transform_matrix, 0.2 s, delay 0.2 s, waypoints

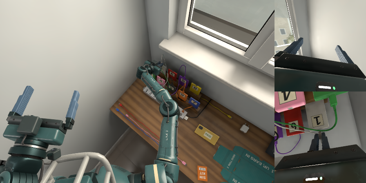R 733 -349 224, 54 -62 -56, 75 66 0, 11. L 323 -1 802, 97 -20 -11, 22 95 21, 110. Base. Camera 120 -249 1142, 43 8 -90, -13 -98 -15
right matrix: -0.372 0.753 0.544 0.733 0.425 0.659 -0.621 -0.349 -0.825 0.000 -0.564 0.224; gripper: 0.011
left matrix: -0.063 0.217 0.974 0.323 0.228 0.954 -0.197 -0.001 -0.972 0.209 -0.110 0.802; gripper: 0.110
base: 0.000 0.000 0.000

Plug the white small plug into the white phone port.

right matrix: -0.372 0.753 0.543 0.727 0.424 0.658 -0.622 -0.343 -0.826 -0.001 -0.564 0.218; gripper: 0.000
left matrix: -0.063 0.217 0.974 0.322 0.228 0.954 -0.197 -0.001 -0.972 0.209 -0.110 0.802
